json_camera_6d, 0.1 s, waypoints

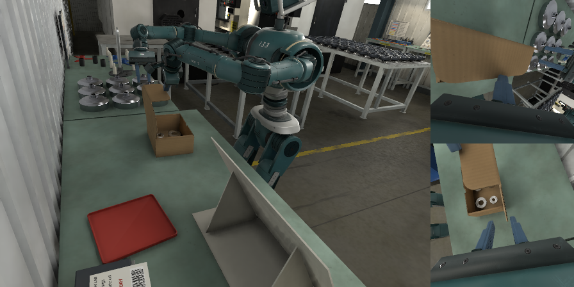R -319 -285 1211, 9 100 4, -93 10 -36, 34. L -195 -223 1078, -29 43 85, -23 -90 38, 0. Base. Camera 1454, 9 -87 -49
{"right": {"position": [-0.319, -0.285, 1.211], "rotation": [0.359, 0.001, -0.933, -0.929, 0.096, -0.357], "gripper": 0.034}, "left": {"position": [-0.195, -0.223, 1.078], "rotation": [-0.928, 0.090, -0.362, -0.233, -0.897, 0.375], "gripper": 0.000}, "base": [0.000, 0.000, 0.000]}

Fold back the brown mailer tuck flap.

{"right": {"position": [-0.319, -0.286, 1.212], "rotation": [0.355, -0.001, -0.935, -0.931, 0.095, -0.354], "gripper": 0.034}, "left": {"position": [-0.215, -0.178, 1.099], "rotation": [-0.890, -0.080, -0.449, -0.218, -0.790, 0.573], "gripper": 0.000}, "base": [0.000, 0.000, -0.001]}
